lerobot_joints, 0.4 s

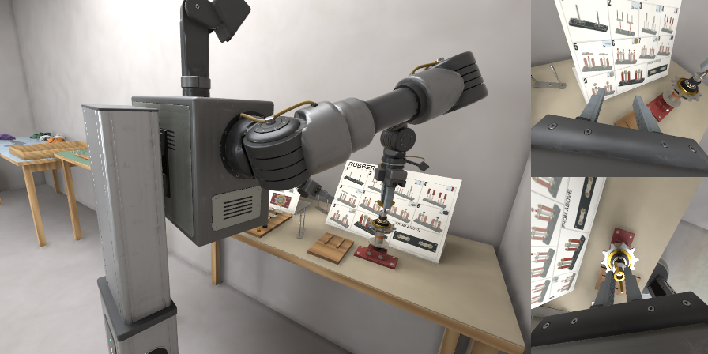R joints 114 25 -120 90 -71 22 17, 576 -243 199, 0 0 -100, -70 -71 0, 18. L joints 41 13 -49 115 -39 -72 -105, 574 -23 161, 76 -42 -49, -48 -88 0, 50. Torso joints 774. Base. Camera -235 -571 488, 64 72 -27, 76 -65 5
{"right_j1.pos": 114.1, "right_j2.pos": 25.1, "right_j3.pos": -120.3, "right_j4.pos": 89.6, "right_j5.pos": -70.7, "right_j6.pos": 22.1, "right_j7.pos": 16.7, "right_grip.pos": 16, "left_j1.pos": 41.2, "left_j2.pos": 12.9, "left_j3.pos": -49.4, "left_j4.pos": 114.8, "left_j5.pos": -39.3, "left_j6.pos": -71.6, "left_j7.pos": -105.4, "left_grip.pos": 45, "t1.pos": 773.8, "forward.pos": 0.0, "left.pos": 0.0, "turn_left.pos": 0.0}

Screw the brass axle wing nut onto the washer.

{"right_j1.pos": 113.4, "right_j2.pos": 25.2, "right_j3.pos": -120.3, "right_j4.pos": 89.6, "right_j5.pos": -70.3, "right_j6.pos": 21.4, "right_j7.pos": 16.9, "right_grip.pos": 7, "left_j1.pos": 41.2, "left_j2.pos": 12.9, "left_j3.pos": -49.4, "left_j4.pos": 114.8, "left_j5.pos": -39.3, "left_j6.pos": -71.5, "left_j7.pos": -105.4, "left_grip.pos": 45, "t1.pos": 773.8, "forward.pos": 0.0, "left.pos": 0.0, "turn_left.pos": 0.0}
